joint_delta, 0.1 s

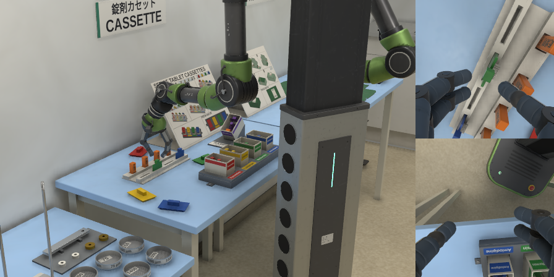R joints -26 -41 123 -40 -81 -88, 222 -229 153, 0 1 -100, -49 87 1, 68, tips 0 -43 145, 12 42 147, -12 42 147. L joints 15 -11 93 -23 -54 -138, 401 333 82, -6 -7 -100, 67 74 -9, 31, tips 0 24 145, 12 -23 147, -12 -23 147. Torso joints 829. Base. Camera -1414 1069 860, 83 -43 -35, -46 -89 0

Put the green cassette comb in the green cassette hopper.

R501500500500500499501t500500500i500500500m500500500 L502505488492507508501t500500500i500500500m500500500 B500500500
